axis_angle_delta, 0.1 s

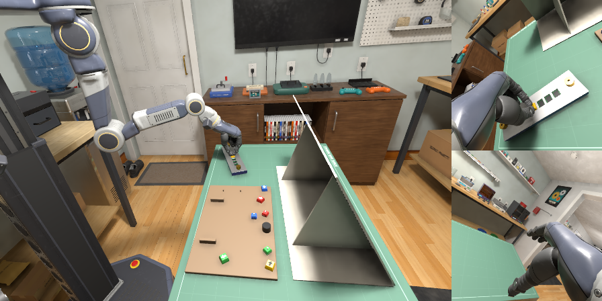R 483 -239 250, 64 -4 -77, 76 -6 64, 96, tips 15 -12 123, 21 106 124, 4 106 125, -13 107 122, -28 104 102. L 409 441 35, 2 2 -100, -81 -58 -2, 0, tips 15 -39 124, 17 -52 124, 7 -44 74, -10 -40 66, -21 -39 60. Base. Camera 734 -235 471, -40 77 -49, 90 43 -7

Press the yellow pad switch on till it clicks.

right position: 0.1 0.1 0.0; rotation: -0.74 0.66 -0.13 0.1; thumb: 0.0 0.0 0.0; index: 0.0 0.0 0.0; middle: 0.0 0.0 0.0; ring: 0.0 0.0 0.0
left position: -0.1 -0.1 -0.5; rotation: -0.63 0.78 -0.06 1.2; gripper: 0.2; thumb: 0.0 0.3 0.1; index: -0.1 -0.8 0.3; middle: 0.0 0.0 0.0; ring: 0.0 0.0 0.0; little: 0.0 0.0 -0.1
base: 0.0 0.0 0.0
